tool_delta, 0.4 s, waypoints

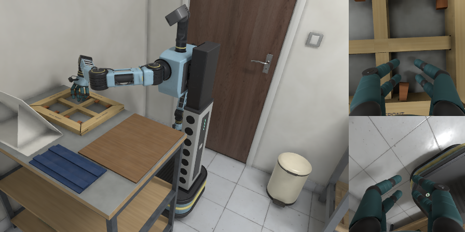R 126 1261 1701, 0 100 0, 44 0 -90, 20, tips 19 -18 131, 19 18 131, -19 18 131, -19 -18 131. L -512 750 1324, -20 94 -26, -83 -2 55, 27, tips 19 22 131, 19 -22 131, -19 -20 131, -19 27 131. Base. Camera 1634, 4 53 85, 100 -8 0

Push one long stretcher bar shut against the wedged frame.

R500500500500500500501t500500500i500500500m500500500r500500500 L497514499498498494499i500500500m500500501r500500500 B500500500
